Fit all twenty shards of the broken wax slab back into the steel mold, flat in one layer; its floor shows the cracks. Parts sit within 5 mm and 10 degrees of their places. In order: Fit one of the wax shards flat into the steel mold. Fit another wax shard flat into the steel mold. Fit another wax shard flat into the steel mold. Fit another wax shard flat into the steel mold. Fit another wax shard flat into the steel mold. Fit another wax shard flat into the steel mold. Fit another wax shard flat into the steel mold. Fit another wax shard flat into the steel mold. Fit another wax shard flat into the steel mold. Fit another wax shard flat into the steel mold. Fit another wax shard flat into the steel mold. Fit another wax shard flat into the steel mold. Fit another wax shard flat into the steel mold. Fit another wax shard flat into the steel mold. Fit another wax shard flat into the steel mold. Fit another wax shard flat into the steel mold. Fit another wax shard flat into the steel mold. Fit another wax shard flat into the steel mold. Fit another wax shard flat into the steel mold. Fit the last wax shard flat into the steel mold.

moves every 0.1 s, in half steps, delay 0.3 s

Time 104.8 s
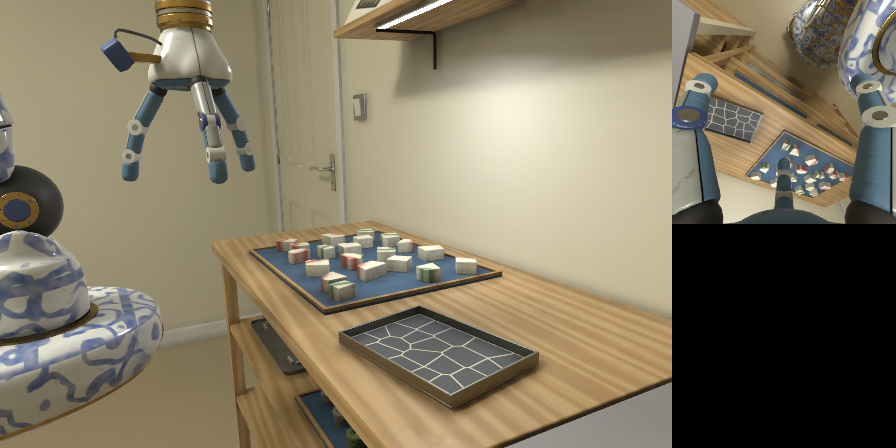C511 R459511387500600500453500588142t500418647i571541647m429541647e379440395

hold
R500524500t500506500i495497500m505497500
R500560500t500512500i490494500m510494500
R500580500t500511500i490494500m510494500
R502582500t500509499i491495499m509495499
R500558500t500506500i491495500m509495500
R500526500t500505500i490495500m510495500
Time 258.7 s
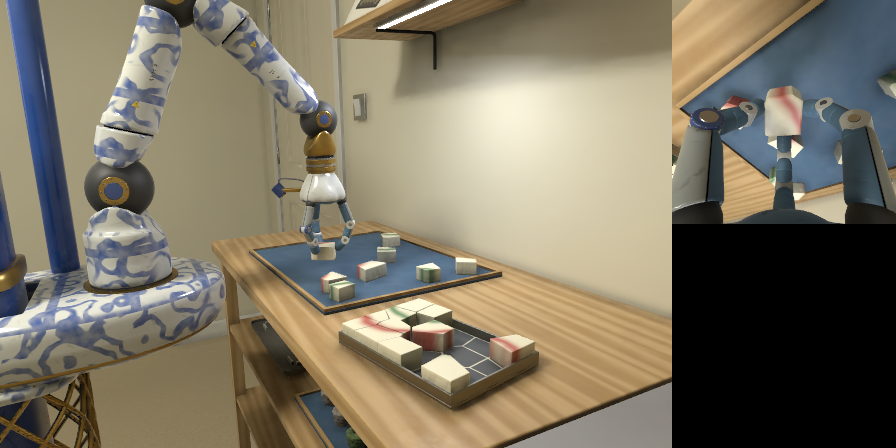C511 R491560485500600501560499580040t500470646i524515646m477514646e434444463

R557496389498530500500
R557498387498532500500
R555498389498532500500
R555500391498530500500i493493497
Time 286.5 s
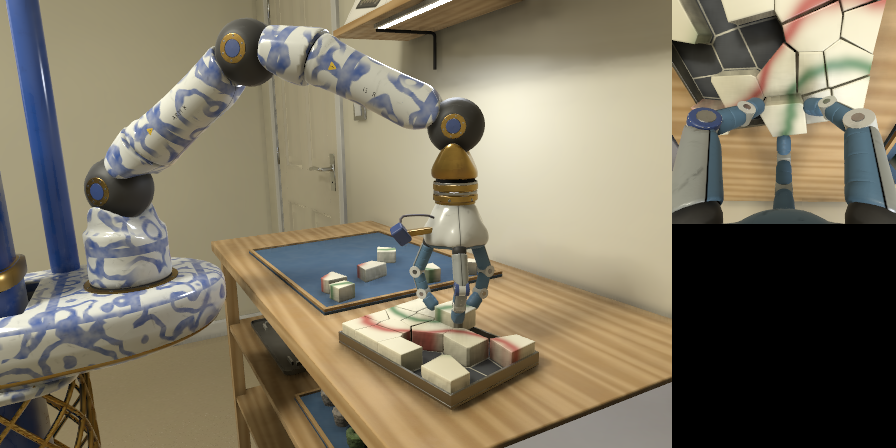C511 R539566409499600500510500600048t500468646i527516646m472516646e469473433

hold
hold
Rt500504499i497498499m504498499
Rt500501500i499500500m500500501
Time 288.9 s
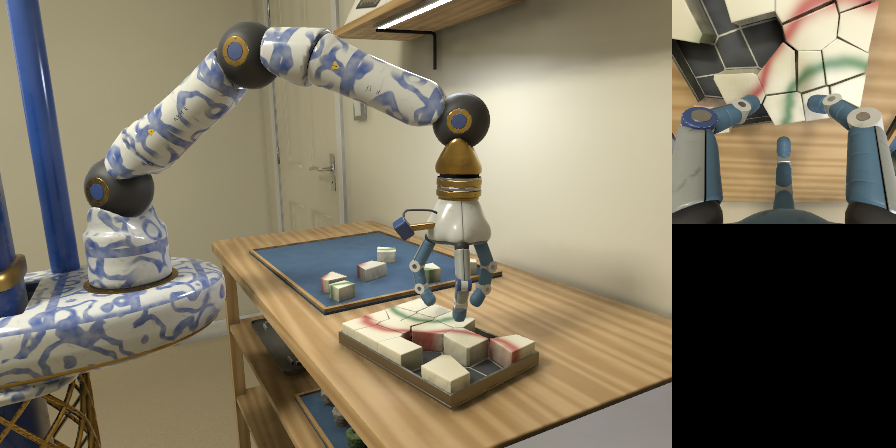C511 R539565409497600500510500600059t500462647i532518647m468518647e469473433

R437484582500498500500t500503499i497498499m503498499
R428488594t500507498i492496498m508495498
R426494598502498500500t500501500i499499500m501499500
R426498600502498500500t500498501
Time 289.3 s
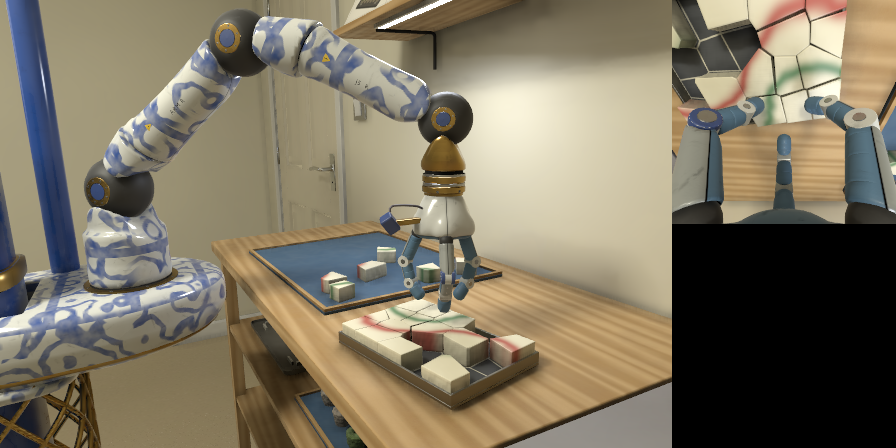C511 R534564416497600500509500600049t500468647i529516647m472516647e465467437

R426500602502498500500t500497501
R426502602500498500500
R426504600500498500500
R428510596502498500500
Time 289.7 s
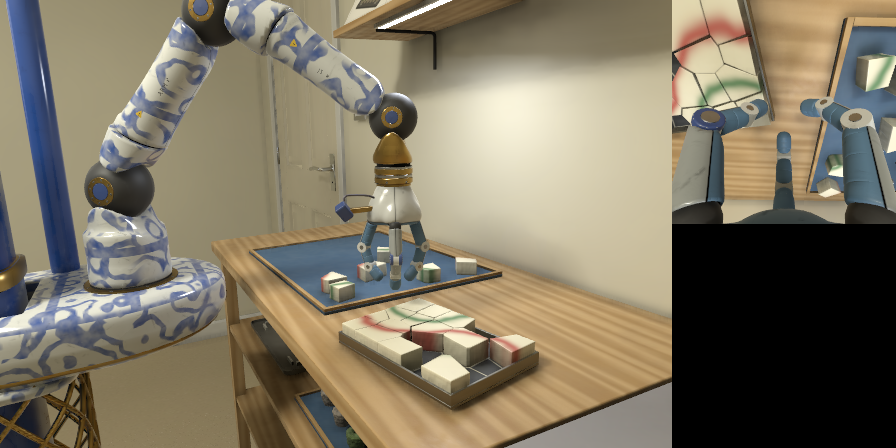C511 R519562436499600500508500600042t500471647i526514646m475514646e453454447

R435516588502498500500
R450516567
R467512546
R485506523
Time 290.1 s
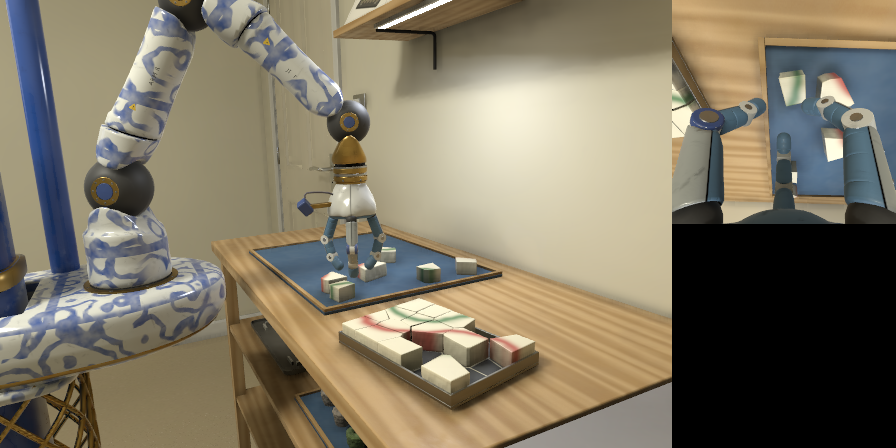C511 R503563457500600500506500600045t500469647i527515646m474515646e442447455

hold
hold
R500500500
hold
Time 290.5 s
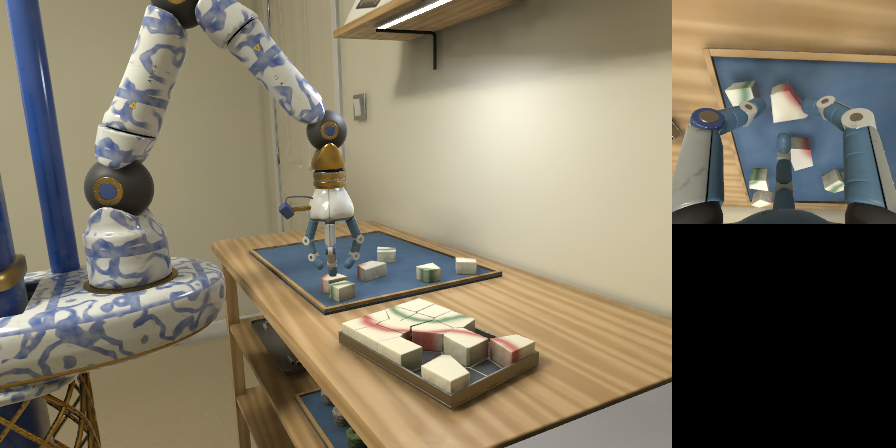C511 R495566467500600500506500600045t500469647i527515646m474515646e438445458

R498504498
R498510496
R500520496
R502526498
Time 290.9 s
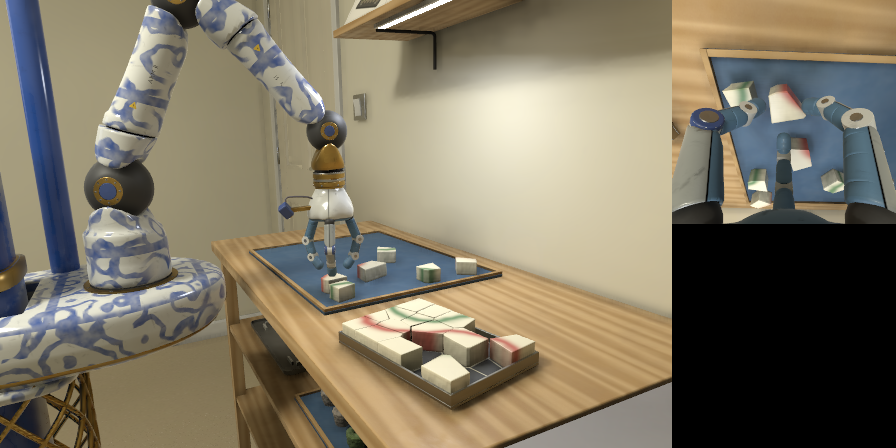C511 R495566467499600500506500600045t500469647i527515646m474515646e438445458

R500520500
hold
hold
hold
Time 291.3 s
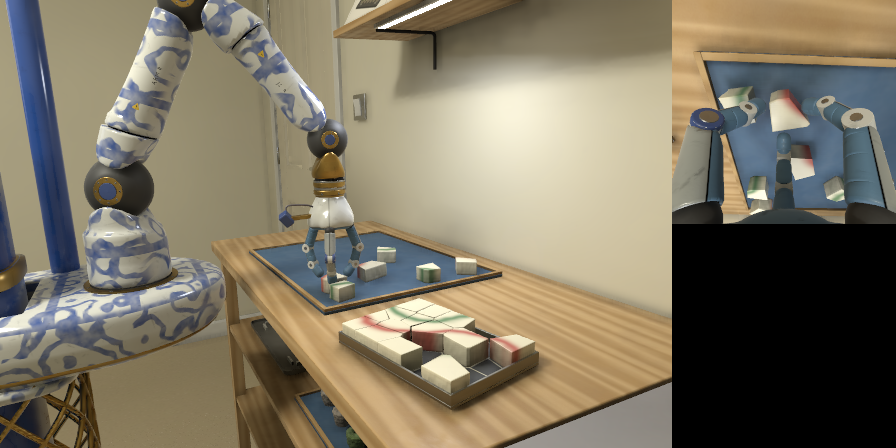C511 R495570467499600501506499600045t500469647i527515646m474515646e441447458

Rt500503500i498499500m502499500
Rt500506500i496498500m504498500
hold
Rt500506500i496498500m504498500
Rt500506500i496498500m504498500
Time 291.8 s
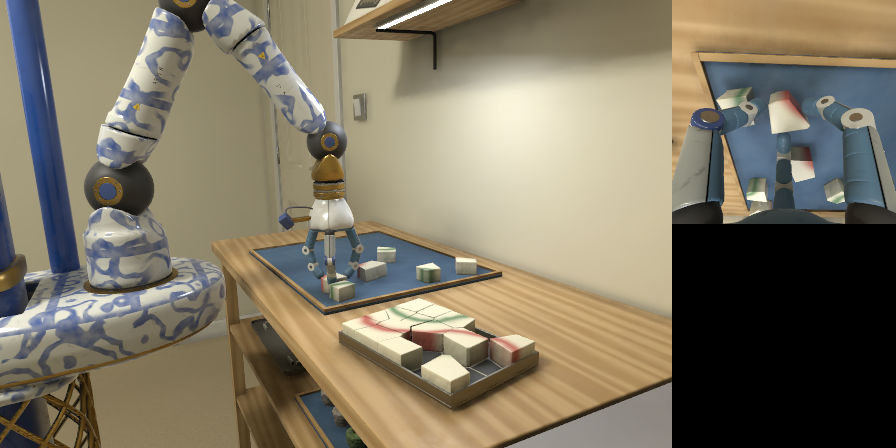C511 R495571467499600501506499600044t500470647i526515646m474515646e442447458

Rt500502499i498499499m501499499
Rt500504498i494496498m506497498
Rt500506497i491495496m509495496
R500498500m508496497
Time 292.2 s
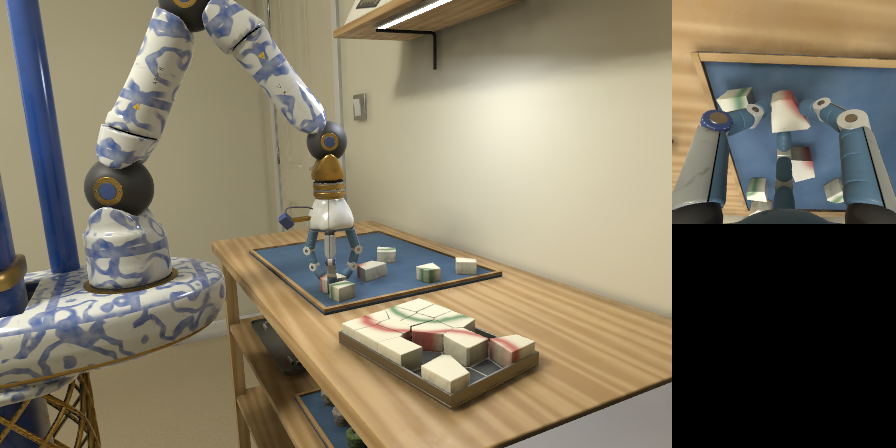C511 R495570467499600501506499600035t500477648i523513647m478513647e441447458

R500488500
R500474500i492495497
R500458500
R500450496500502500500m507498498
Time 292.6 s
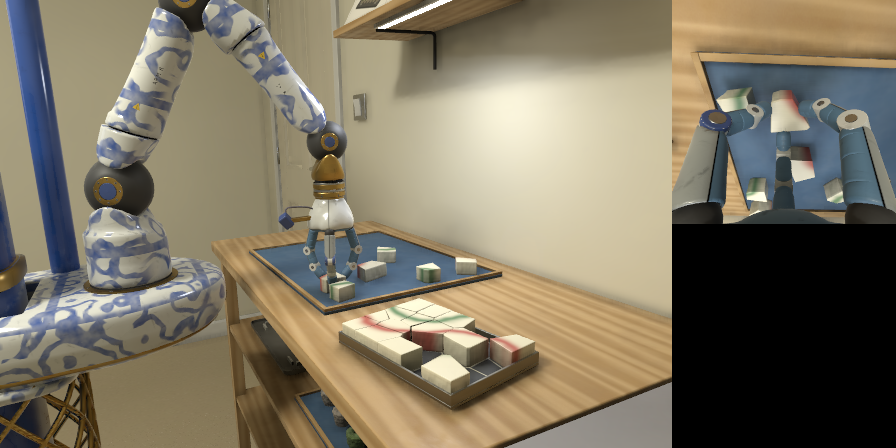C511 R495570467499600501506500600033t500477646i522513646m478512646e441447458

R509458479500512500500
R519472455500526500500
R533474424502544500500
R540470398500558500500
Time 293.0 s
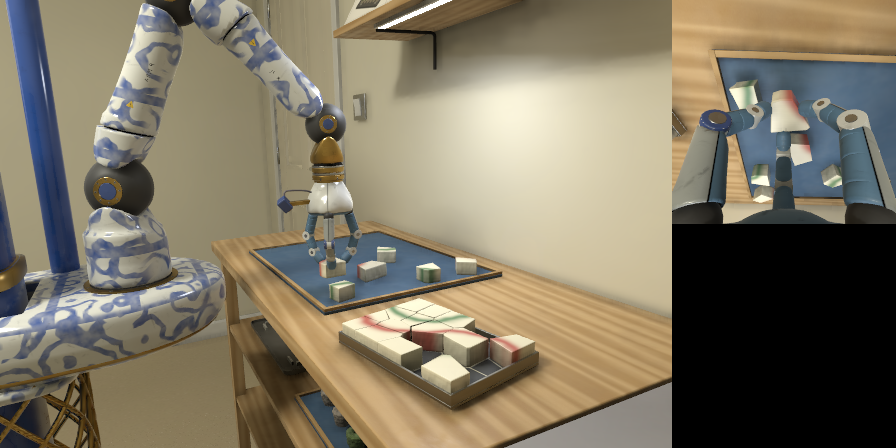C511 R495562466500600500507500600033t500477646i522513646m478512646e436444458

R545478382500566500500
R547490379500568502500
R549498377500570502500i493494497m508498497
R549500377498570500500
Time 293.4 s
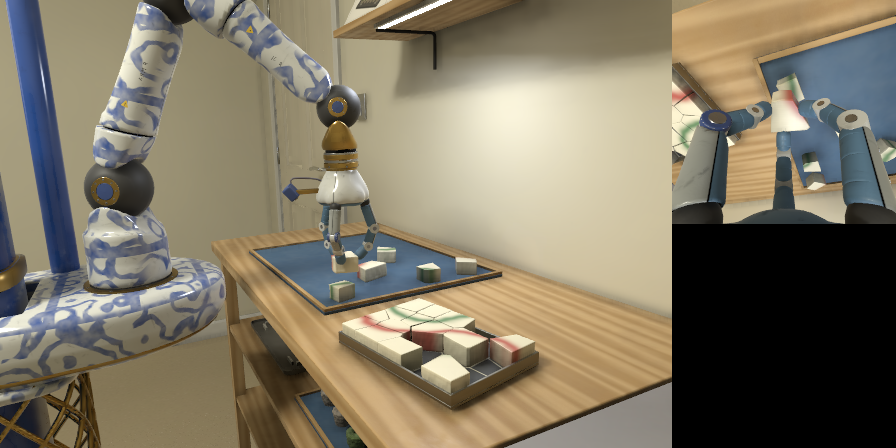C511 R503556449500600501541499591033t500477646i522513646m478512646e436445454

R547502379498568500500
R547504381498568500500
R549512381498568498500
R544518392498562498500
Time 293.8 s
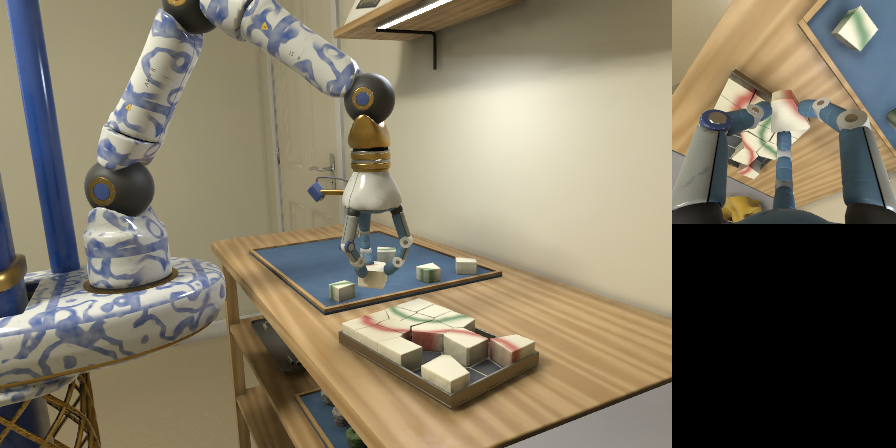C511 R513555424499600502580500560033t500477646i523513646m479512646e446450447

R533516416498548498500
R523510443498532500500
R512504475498514498500
R504500492498504498500
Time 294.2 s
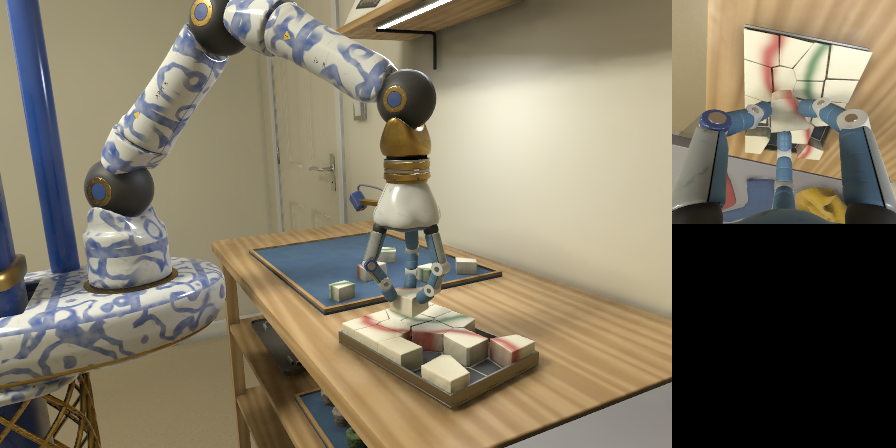C511 R522558400499600502598501518033t500477646i523513646m479512646e458460439

hold
hold
R500512498500492500500
R500520498500484502500
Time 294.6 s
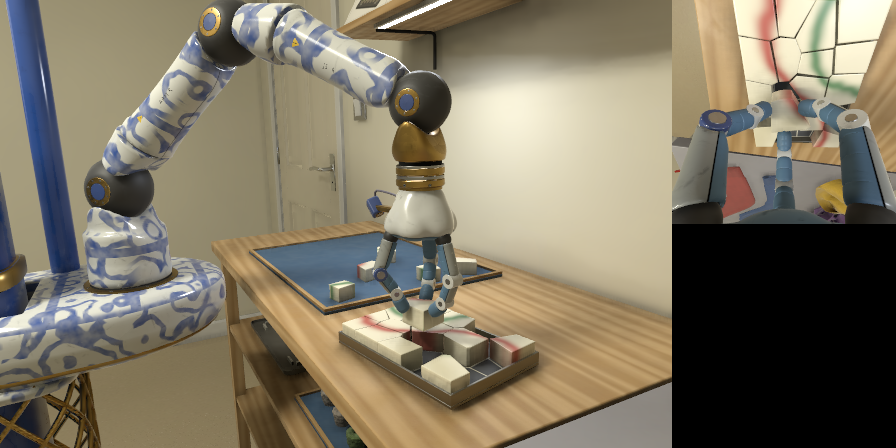C511 R525559395500600501600500508033t500477646i523513646m479512646e462465435

R500522498
R500516500
hold
hold
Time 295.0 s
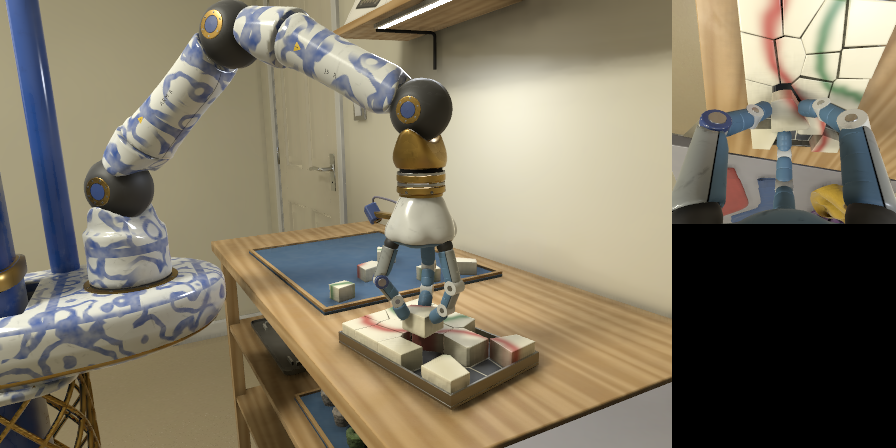C511 R525561394499600501599501513033t500477646i523513646m479512646e463466435

hold
R500506502i491495497m506498498
R500514502498500500500
R500518502
R498518502
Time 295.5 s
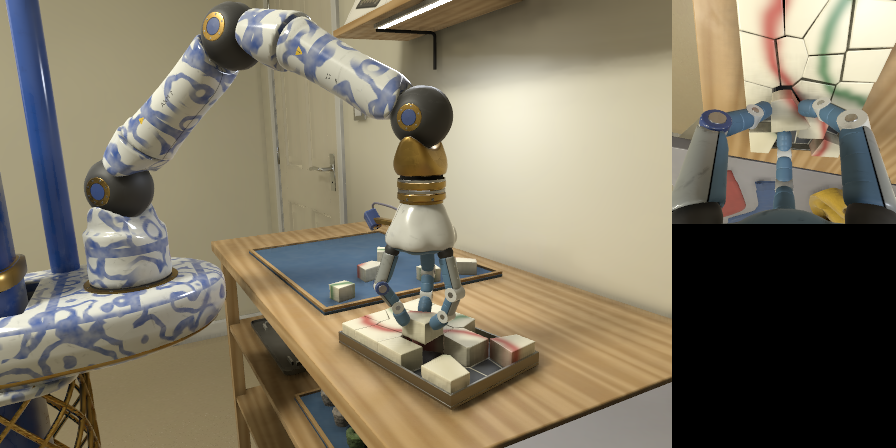C511 R525563394499600501599501515033t500477646i523513646m479512646e463466434

R496516502
R498512500
R500506500
R500502500
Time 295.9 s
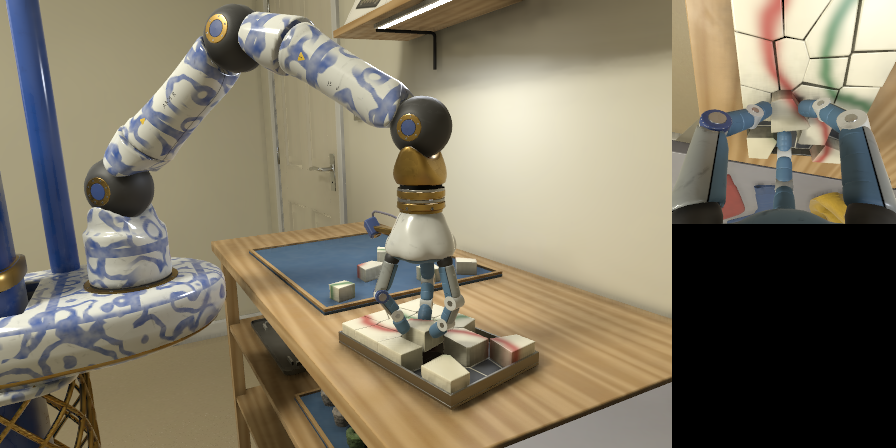C511 R524567395499600500599501515033t500477646i523513646m479512646e464467435

hold
hold
Rt500504498i494496497m505499498
Rt500501499i498499499m502500499
